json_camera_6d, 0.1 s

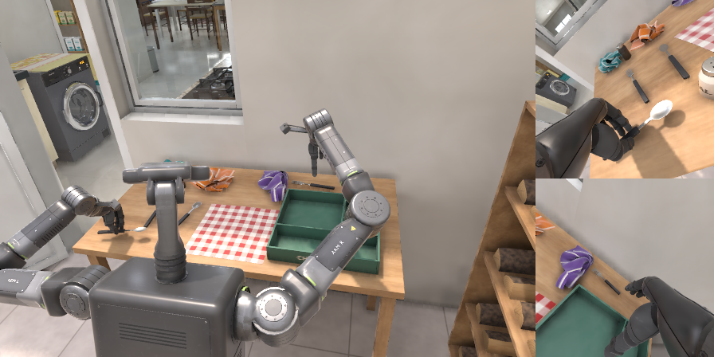R 164 -48 1247, 7 84 53, 21 -53 82, 96, tips 15 -12 123, 21 106 124, 4 106 125, -13 107 122, -28 104 102. L -522 173 1288, 7 85 53, -13 53 -84, 9, tips 16 -33 124, 21 -57 126, 4 -57 125, -13 -52 121, -28 -53 109. Base. Camera 1605, -6 -84 -53
{"right": {"position": [0.164, -0.048, 1.247], "rotation": [-0.976, -0.056, 0.210, 0.207, -0.533, 0.821], "gripper": 0.096, "thumb": [0.015, -0.012, 0.123], "index": [0.021, 0.106, 0.124], "middle": [0.004, 0.106, 0.125], "ring": [-0.013, 0.107, 0.122], "little": [-0.028, 0.104, 0.102]}, "left": {"position": [-0.522, 0.173, 1.288], "rotation": [0.989, 0.015, -0.147, -0.132, 0.534, -0.835], "gripper": 0.009, "thumb": [0.016, -0.033, 0.124], "index": [0.021, -0.057, 0.126], "middle": [0.004, -0.057, 0.125], "ring": [-0.013, -0.052, 0.121], "little": [-0.028, -0.053, 0.109]}, "base": [0.000, 0.000, 0.000]}

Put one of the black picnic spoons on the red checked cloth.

{"right": {"position": [0.164, -0.048, 1.247], "rotation": [-0.976, -0.056, 0.209, 0.206, -0.533, 0.821], "gripper": 0.096, "thumb": [0.015, -0.012, 0.123], "index": [0.021, 0.106, 0.124], "middle": [0.004, 0.106, 0.125], "ring": [-0.013, 0.107, 0.122], "little": [-0.028, 0.104, 0.102]}, "left": {"position": [-0.524, 0.137, 1.270], "rotation": [0.989, 0.015, -0.147, -0.132, 0.534, -0.835], "gripper": 0.000, "thumb": [0.016, -0.047, 0.120], "index": [0.020, -0.047, 0.123], "middle": [0.004, -0.054, 0.123], "ring": [-0.013, -0.051, 0.121], "little": [-0.027, -0.053, 0.109]}, "base": [0.000, 0.000, 0.000]}
